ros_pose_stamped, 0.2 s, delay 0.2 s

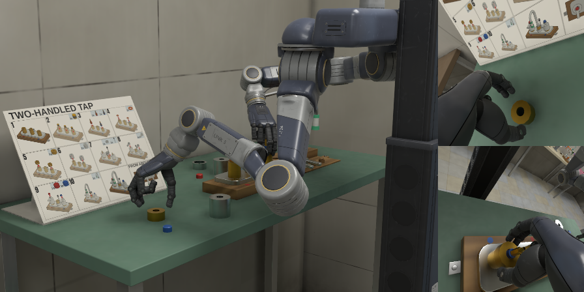R 399 -74 101, -1 1 -100, -83 55 1, 46, tips 15 16 125, 24 78 126, 6 77 125, -10 40 66, -22 39 60. L 390 401 46, 0 0 -100, -86 -51 0, 59, tips 15 -10 124, 24 -83 125, 7 -84 125, -10 -40 66, -21 -39 59. Base. Camera -678 1372 487, 65 -74 -20, -75 -66 0
right_pose: {position: {x: 0.3993, y: -0.0739, z: 0.1010}, orientation: {x: 0.473, y: -0.881, z: -0.004, w: 0.001}}
right_gripper: {position: 0.0462}
right_thumb: {thumb_x: 0.0152, thumb_y: 0.0162, thumb_z: 0.1246}
right_index: {index_x: 0.0242, index_y: 0.0776, index_z: 0.1255}
right_middle: {middle_x: 0.0061, middle_y: 0.0773, middle_z: 0.1255}
right_ring: {ring_x: -0.0098, ring_y: 0.0402, ring_z: 0.0659}
right_little: {little_x: -0.0215, little_y: 0.0387, little_z: 0.0595}
left_pose: {position: {x: 0.3897, y: 0.4005, z: 0.0457}, orientation: {x: -0.870, y: 0.494, z: 0.001, w: 0.001}}
left_gripper: {position: 0.0586}
left_thumb: {thumb_x: 0.0151, thumb_y: -0.0100, thumb_z: 0.1241}
left_index: {index_x: 0.0237, index_y: -0.0832, index_z: 0.1251}
left_middle: {middle_x: 0.0068, middle_y: -0.0838, middle_z: 0.1253}
left_ring: {ring_x: -0.0097, ring_y: -0.0401, ring_z: 0.0657}
left_little: {little_x: -0.0215, little_y: -0.0394, little_z: 0.0593}
base: {forward: 0.0000, left: 0.0000, turn_left: 0.000}

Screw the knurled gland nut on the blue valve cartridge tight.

right_pose: {position: {x: 0.3995, y: -0.0741, z: 0.1012}, orientation: {x: 0.797, y: -0.604, z: -0.003, w: 0.002}}
right_gripper: {position: 0.0464}
right_thumb: {thumb_x: 0.0151, thumb_y: 0.0165, thumb_z: 0.1246}
right_index: {index_x: 0.0242, index_y: 0.0779, index_z: 0.1256}
right_middle: {middle_x: 0.0061, middle_y: 0.0771, middle_z: 0.1255}
right_ring: {ring_x: -0.0098, ring_y: 0.0403, ring_z: 0.0659}
right_little: {little_x: -0.0214, little_y: 0.0387, little_z: 0.0596}
left_pose: {position: {x: 0.3894, y: 0.4010, z: 0.0458}, orientation: {x: -0.870, y: 0.494, z: 0.001, w: 0.001}}
left_gripper: {position: 0.0585}
left_thumb: {thumb_x: 0.0152, thumb_y: -0.0100, thumb_z: 0.1242}
left_index: {index_x: 0.0237, index_y: -0.0833, index_z: 0.1249}
left_middle: {middle_x: 0.0068, middle_y: -0.0839, middle_z: 0.1253}
left_ring: {ring_x: -0.0097, ring_y: -0.0401, ring_z: 0.0656}
left_little: {little_x: -0.0211, little_y: -0.0391, little_z: 0.0594}
